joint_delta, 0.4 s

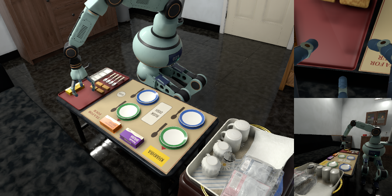R joints 108 66 79 22 41 -103, -221 -560 514, 1 -1 -100, 93 -37 1, 96, tips 0 -56 147, 48 28 147, -48 27 146. Torso joints 23. Base. Camera 798 -1058 1240, -56 56 -62, 75 66 -8

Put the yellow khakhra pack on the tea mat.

R593565410466538280501t500500500i501501500m499500500 B500500500
